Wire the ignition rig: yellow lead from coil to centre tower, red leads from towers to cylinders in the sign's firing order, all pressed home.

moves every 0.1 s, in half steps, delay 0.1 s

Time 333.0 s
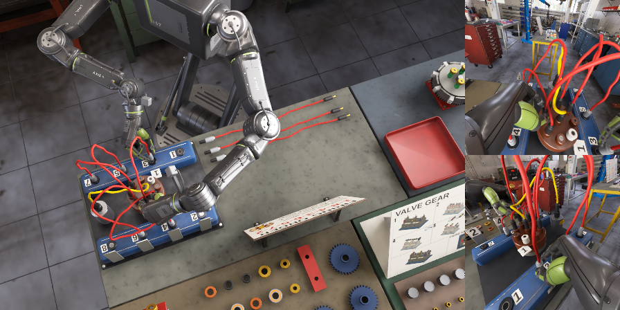C567 R440840392554573459438502421004t514534624i515560626m506545563r490543555l478542551e364799470 L443822348455575550574500567002t514465624i516441626m506455562r490457555l478458550e529802400

Lt503485495i503518493
Lt503483494i503520492
Lt503480493i503521491
R500500503t503514496i503485495 Lt504474490i505527488m500500501r500500501l500501501
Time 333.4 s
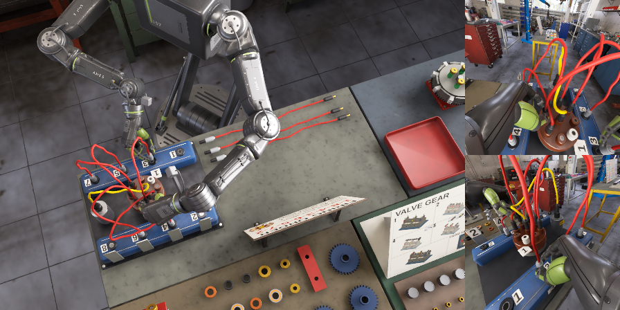C567 R440839391554573459438501421004t514534624i515560626m506545563r490543555l478542551e364798470 L443822348455575550574500567002t514465624i516441626m506455562r490457555l478458550e529802400

R500506503t503518494i503481493e503498498 L496504505t505465482i507536480
R500516503t503519494i503480493 L496510505t506464481i508537479
R500524503 L501518504
R500534507t502521493i504478492 L505528507r500500499
